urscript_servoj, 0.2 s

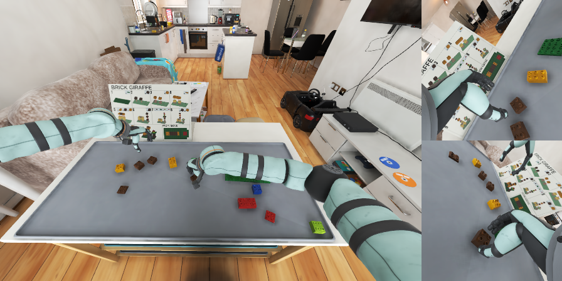R joints 75 28 -69 92 64 -69 61, 523 65 41, 0 0 -100, 73 68 0, 37, tips 13 14 104, 17 64 105, 4 64 105. L joints 86 74 -83 91 95 -45 33, 623 283 123, 0 0 -100, -93 37 0, 55, tips 12 -5 104, 18 -73 106, 3 -74 105. Torso joints 185. Base. Head 0 31. Camera 189 1 552, 73 0 -68, 0 -100 0
servoj([1.3164, 0.4899, -1.2116, 1.6138, 1.1123, -1.2066, 1.0594]) # right
rq_move(138) # right
set_thumb([0.013, 0.014, 0.104]) # right
set_index([0.017, 0.064, 0.105]) # right
set_middle([0.004, 0.064, 0.105]) # right
servoj([1.5077, 1.2929, -1.4527, 1.5866, 1.6516, -0.7893, 0.5685]) # left
rq_move(80) # left
set_thumb([0.012, -0.005, 0.104]) # left
set_index([0.018, -0.073, 0.106]) # left
set_middle([0.003, -0.074, 0.105]) # left
set_torso([0.185])
set_base([0.000, 0.000, 0.0000])
set_head([-0.0016, 0.5492])

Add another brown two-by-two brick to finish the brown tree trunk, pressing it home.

servoj([1.2945, 0.4775, -1.2207, 1.5907, 1.0827, -1.1808, 1.0452]) # right
rq_move(145) # right
set_thumb([0.013, 0.013, 0.104]) # right
set_index([0.017, 0.062, 0.105]) # right
set_middle([0.004, 0.063, 0.105]) # right
set_thumb([0.012, -0.006, 0.104]) # left
set_index([0.017, -0.073, 0.105]) # left
set_base([0.000, 0.000, 0.0003])
